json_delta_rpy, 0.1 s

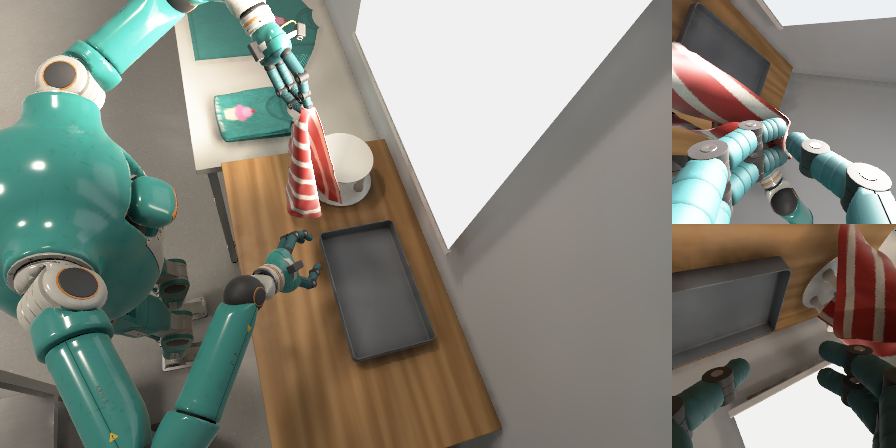R 466 -181 206, 65 49 -59, -25 86 44, 52, tips 0 -35 145, 12 34 147, -12 33 146. L 484 20 466, 39 -72 -58, 27 -51 82, 0, tips 0 10 146, 12 -7 148, -12 -4 146. Base. Camera 334 -547 1059, 21 44 -87, 96 -25 11

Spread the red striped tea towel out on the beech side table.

{"right": {"position": {"x": 1.0, "y": -0.8, "z": -3.7}, "rotation": {"roll": -1.8, "pitch": -2.9, "yaw": 1.5}}}
